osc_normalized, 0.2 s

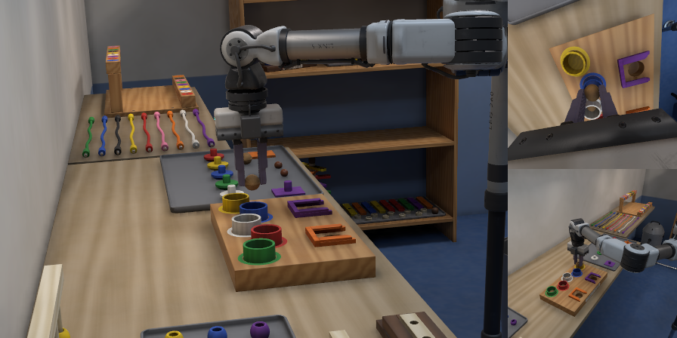R 725 192 102, -1 0 -100, -100 5 1, 25. Base. Camera 920 1574 481, -14 -96 -25, -99 15 -5

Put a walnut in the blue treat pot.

[0.006, 0.060, -0.093, 0.000, -0.011, 0.069, 0.66, 0.000, 0.000, 0.000]
